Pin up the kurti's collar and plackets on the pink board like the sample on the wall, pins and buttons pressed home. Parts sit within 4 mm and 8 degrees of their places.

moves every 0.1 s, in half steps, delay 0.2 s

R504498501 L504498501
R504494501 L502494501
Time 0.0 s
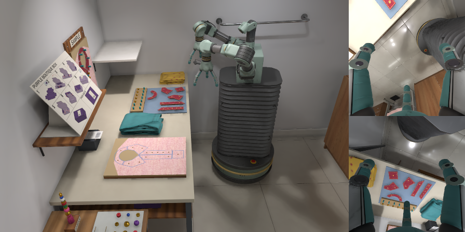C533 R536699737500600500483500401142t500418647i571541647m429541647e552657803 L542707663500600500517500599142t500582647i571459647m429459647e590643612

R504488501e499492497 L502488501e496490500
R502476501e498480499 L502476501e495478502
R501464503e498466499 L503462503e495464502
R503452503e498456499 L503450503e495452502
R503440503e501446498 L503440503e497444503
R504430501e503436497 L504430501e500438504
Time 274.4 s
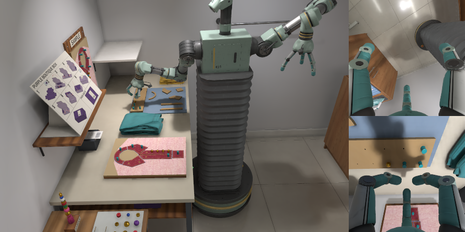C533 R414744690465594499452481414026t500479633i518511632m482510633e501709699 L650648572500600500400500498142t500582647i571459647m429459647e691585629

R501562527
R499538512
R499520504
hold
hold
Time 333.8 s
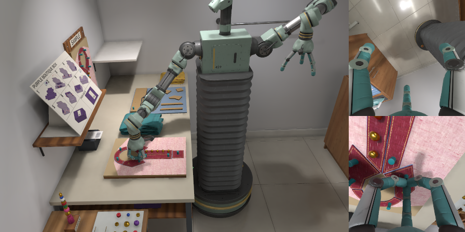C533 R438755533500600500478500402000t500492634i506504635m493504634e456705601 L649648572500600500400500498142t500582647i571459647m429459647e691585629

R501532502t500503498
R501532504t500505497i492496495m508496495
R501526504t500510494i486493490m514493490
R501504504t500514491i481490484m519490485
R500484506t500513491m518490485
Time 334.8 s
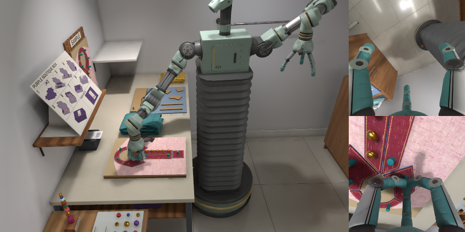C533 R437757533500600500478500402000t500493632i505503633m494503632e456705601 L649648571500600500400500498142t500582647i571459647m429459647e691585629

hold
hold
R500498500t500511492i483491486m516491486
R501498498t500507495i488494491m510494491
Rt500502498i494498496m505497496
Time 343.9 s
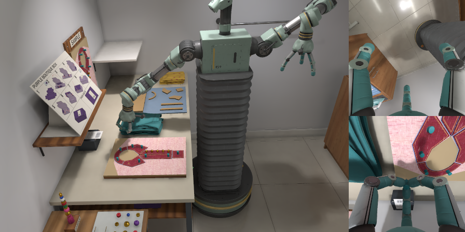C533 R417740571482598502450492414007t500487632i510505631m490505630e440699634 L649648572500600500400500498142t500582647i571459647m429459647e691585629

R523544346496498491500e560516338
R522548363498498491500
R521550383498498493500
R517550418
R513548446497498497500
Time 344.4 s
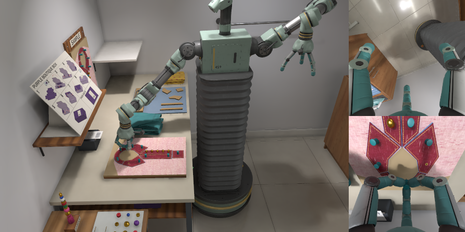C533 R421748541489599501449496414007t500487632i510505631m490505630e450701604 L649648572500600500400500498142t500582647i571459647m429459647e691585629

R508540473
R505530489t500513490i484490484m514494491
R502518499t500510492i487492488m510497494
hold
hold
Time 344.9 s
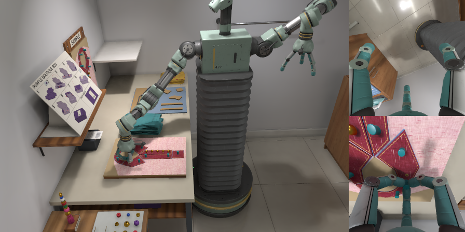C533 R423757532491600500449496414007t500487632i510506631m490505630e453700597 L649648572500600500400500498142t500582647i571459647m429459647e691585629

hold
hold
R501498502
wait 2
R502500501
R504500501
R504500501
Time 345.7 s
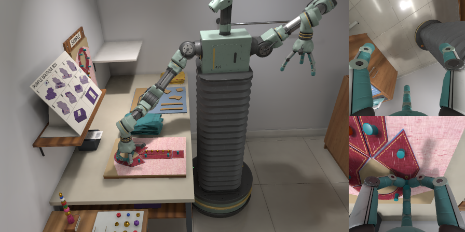C533 R423758532491600500449495414007t500488631i509506631m490506630e454701597 L649648572500600500400500498142t500582647i571459647m429459647e691585629

R504500501
R501502502
R501506502
R501506502
R501506502
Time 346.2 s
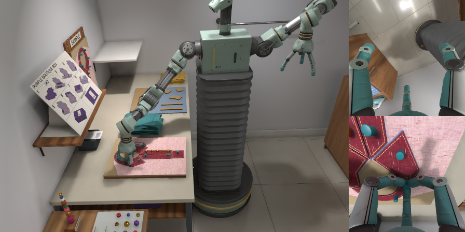C533 R423758531491600500449495414007t500488631i509506631m490506630e454701597 L649648572500600500400500498142t500582647i571459647m429459647e691585629

Rm510496495
R499504502t500511491i486490486m512495493
Rt500513490i484489484m514494491
Rt500514489i482488482m516493489
hold
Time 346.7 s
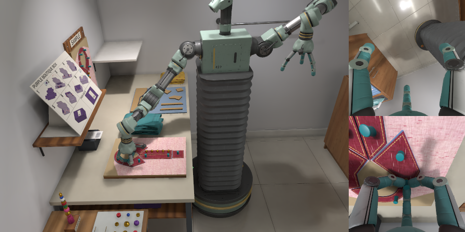C533 R423759531491600500449495414007t500488631i509506631m490506630e454701597 L650648572500600500400500498142t500582647i571459647m429459647e691585629

hold
R499506502
R499516502
R499524502
R499530502
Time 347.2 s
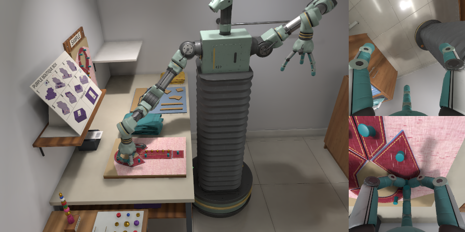C533 R423760531491600500449495414007t500488631i509506631m490506630e454701597 L650648572500600500400500498142t500582647i571459647m429459647e691585629

R499534502
R499532502t500513491i483490485m517491486
hold
hold
hold
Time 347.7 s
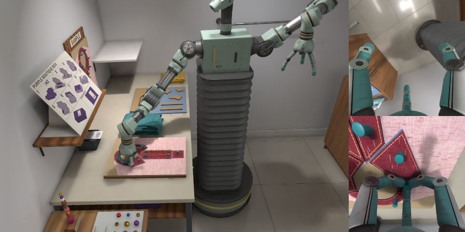C533 R423762531491600499449494414008t500487630i510506629m490505629e455701596 L651648573499600500400499498142t500582647i571459647m429459647e691585629

hold
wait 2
R501516502i484491488m516492489
R501504502t500510495i488493492m512494492
R501498502t500503499i495497498m505498498
R501496502t500499500i501500500m500501500
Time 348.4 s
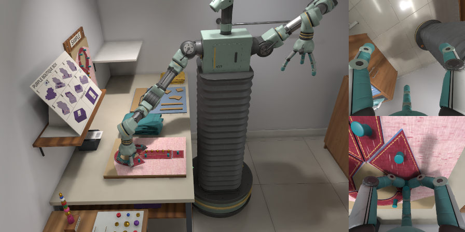C533 R423762531491600499449495414008t500487630i509505629m490505629e455701596 L650648572500600500400500498142t500582647i571459647m429459647e691584628

R501492504t500498500i502501500m499501500
R501486504t500496500i503502500m497502500
R501470504t500496500i504502500m497502500
R503456505t500503502i499500503m497503503
R515452515i499500503m497503503
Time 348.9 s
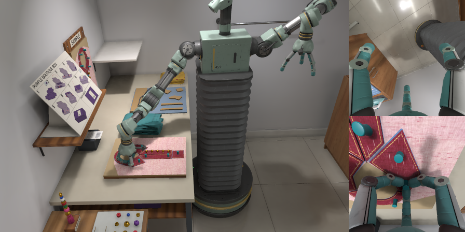C533 R423762531491600500449496414012t500484630i511506630m488506629e454701597 L649648572500600500400500498142t500582647i571459647m429459647e691585629

R528458527501500498500
R547472547502500494500t500505500i496498500
R564484562500500492500m499501501
R578492576500500492500t500504500i496497500
R585496582501500490500t500504500i496498500
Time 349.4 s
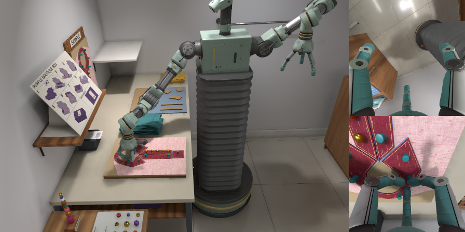C533 R427754535493600500449496414011t500489632i510506632m484509632e453704604 L649648572500600500400500498142t500582647i571459647m429459647e691585629

R582500577501500490500t500504500i496498500
R570504568t500504500i496498500
R552514550500500494500t500502499i497498498m504498499e507522548
R536520535t500503499i498497499m503498500e515522529
R520518518501500496500t500503499i498497499m504497500
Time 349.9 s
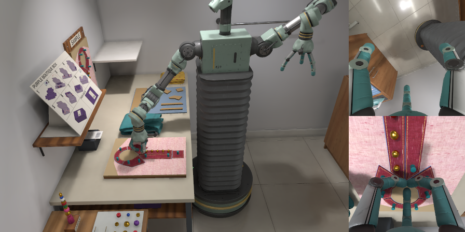C533 R443754550498600500449499414006t500493633i506505634m484510633e453710619 L649648572500600500400500498142t500582647i571459647m429459647e691585629

Rm504498500
Rm504498500
Rm504498500
Rm504497500
Rm504497500
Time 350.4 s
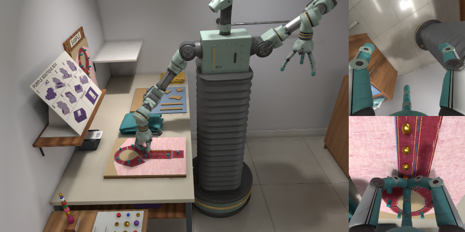C533 R446757553500600500449500414001t500494634i506505634m490506633e455712621 L649648572500600500400500498142t500582647i571459647m429459647e691585629

Rm505497500
Ri497497498m501499499
R501496502t500504497i495497496m503498497
hold
Rm504498497
hold
Rt500503498
hold
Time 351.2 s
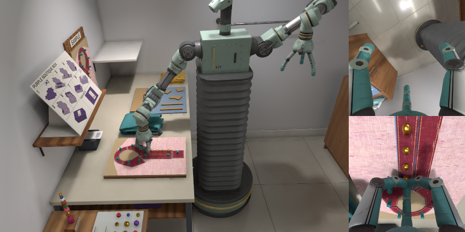C533 R446757553500600500449500414000t500494633i506505634m492504633e455712621 L649648572500600500400500498142t500582647i571459647m429459647e691585629

hold
R499510502
R499522502
R501534502t500502498
R501538502t500502498i496498497
R501540504t500507496i491494493m509495494
R501534504t500512493i485490487m514492489
R501508504t500514492i482489485m516491487
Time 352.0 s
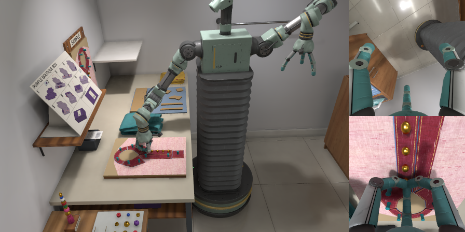C533 R446759553499600499449499414000t500494631i505505632m493504631e456713621 L650648572500600500400500498142t500582647i571459647m429459647e691585629

R505484504e494496500
R531478502e498498501
R556482499t500513491i482488485e506504500
R556494501e516510501
R540512505e523516500
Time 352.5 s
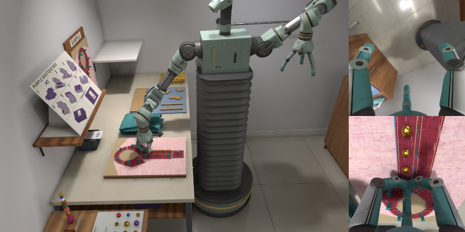C533 R448758553500600500449500414000t500496632i505505632m493504631e456713621 L649648571500600500400500498142t500582647i571459647m429459647e690585628

R517528505e529520500
R506538502
R501538502
R501532502
R501508502
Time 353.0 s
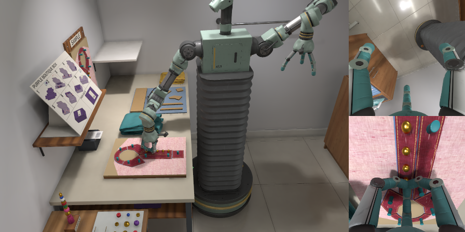C533 R454759553499600499449499414000t500495631i504505631m493504631e459715621 L650648573500600500400500498142t500582647i571459647m429459647e691585629

R507484504t500513492
R532480503
R558482502
R557496504t500513490e498498499
R538514505e504504501
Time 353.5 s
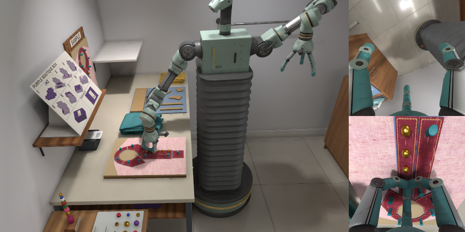C533 R457758552500600500449500414000t500496632i504505632m493504632e458714621 L649648571500600500400500498142t500582647i571459647m429459647e691585629

R515530504
R504538501
R502538501
R501532502
R501508502
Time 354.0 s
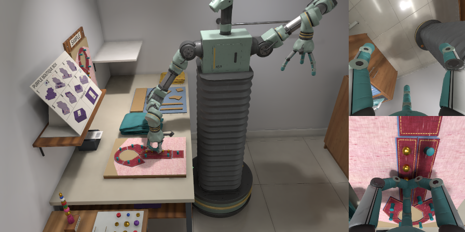C533 R462759552499600499449499414000t500495631i504505631m493504631e458715621 L650648573500600500400500498142t500582647i571459647m429459647e691585629

R506484502t500513492
R533480501e494494492
R558482500t500513491e507502490
R556496501i483488484
R538512505
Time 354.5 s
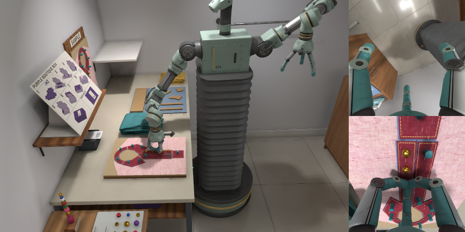C533 R466758552500600500449500414000t500496632i504505632m493504632e457714620 L649648571500600500400500498142t500582647i571459647m429459647e691585629

R517530505
R505538504
R501538502
R499534502
R499508502
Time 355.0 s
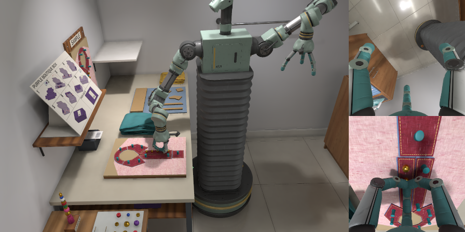C533 R470759552499600499449499414000t500496631i504505631m493504631e461716620 L650648573500600500400500498142t500582647i571459647m429459647e691585629

R505484504i483488486
R531480500e476482489
R556482501e486486484
R555496503i483488484e501496488
R538512507e516510496
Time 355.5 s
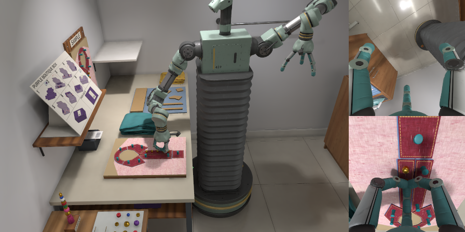C533 R474758551500600500449500414000t500496632i504505632m493504632e458714618 L649648571500600500400500498142t500582647i571459647m429459647e691585629

R515528504
R503538503
R499538502
R499532502
R499508502
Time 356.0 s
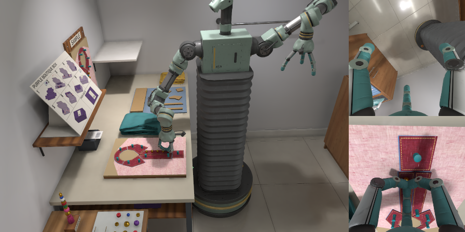C533 R478759552499600499449499414000t500496631i504505631m493504631e460715618 L650648573500600500400500498142t500582647i571459647m429459647e691585629

R499484502i483488486
R501480502e487488494
R501480502
Ri483488484
hold
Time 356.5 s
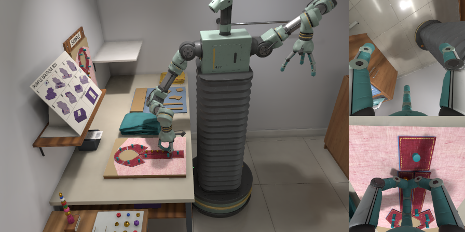C533 R478758551500600500449500414000t500496632i504505632m493504632e459714617 L649648571500600500400500498142t500582647i571459647m429459647e691585629

hold
hold
R500480500t500510492i486490487m514492488
R501462498t500496499i500497495m501500496e464466481
R505434497t500480501i517507500m486509500e440440469
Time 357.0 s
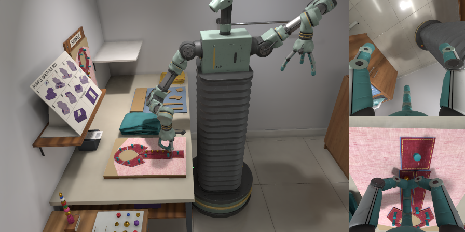C533 R478756552500600500449500414000t500496632i504505632m493504632e458714618 L650648572500600500400500498142t500582647i571459647m429459647e691585629

R509418498t500474501i522511500m481512501
R515410498t500480501i519511502
R515414498
R515428498t500498500i504502500
R513442499i501500500
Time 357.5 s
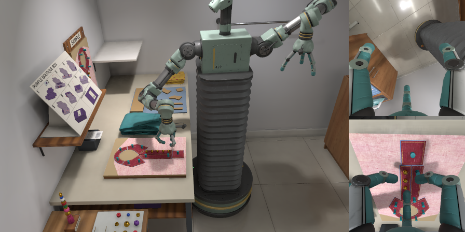C533 R480742551499600500449499414043t500470633i525515632m475515632e447700610 L649648572500600500400500498142t500582647i571459647m429459647e691585629

R508464500
R504480501
hold
hold
hold
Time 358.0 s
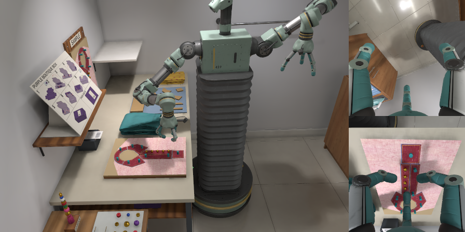C533 R482735551500600500449500414045t500469633i526515632m474515632e443694606 L649648572500600500400500498142t500582647i571459647m429459647e691585629

hold
hold
hold
hold
hold
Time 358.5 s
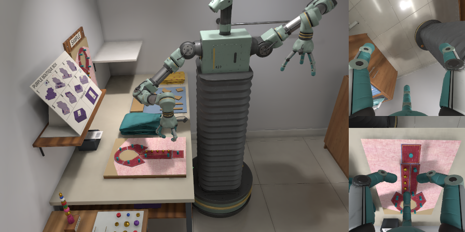C533 R482735551500600500449500414045t500469633i526515632m474515632e443694606 L649648572500600500400500498142t500582647i571459647m429459647e691585629

hold
hold
hold
hold
hold
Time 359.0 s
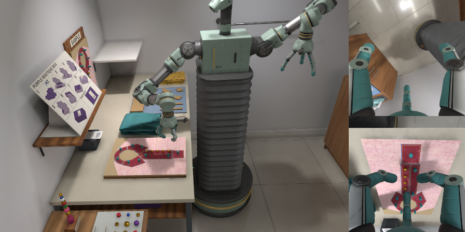C533 R482735551500600500449500414045t500469633i526515632m474515632e443694606 L649648572500600500400500498142t500582647i571459647m429459647e691585629

done
